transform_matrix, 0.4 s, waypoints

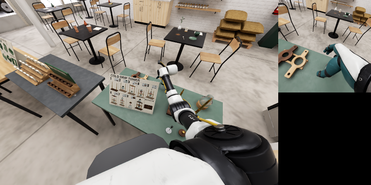R 631 -436 186, 34 31 -89, 67 -74 0, 78, tips 15 1 124, 23 93 125, 6 93 125, -10 40 66, -21 39 60. Base. Camera 65 -30 781, 57 -21 -79, -34 -94 0
matrix: 0.659 0.672 0.338 0.631 0.597 -0.741 0.309 -0.436 0.457 -0.002 -0.889 0.186; gripper: 0.078; thumb: 0.015 0.001 0.124; index: 0.023 0.093 0.125; middle: 0.006 0.093 0.125; ring: -0.010 0.040 0.066; little: -0.021 0.039 0.060
base: 0.000 0.000 0.000

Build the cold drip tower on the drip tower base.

matrix: 0.677 0.648 0.349 0.604 0.574 -0.762 0.301 -0.497 0.461 -0.004 -0.888 0.138; thumb: 0.015 0.000 0.124; index: 0.023 0.094 0.125; middle: 0.007 0.093 0.125
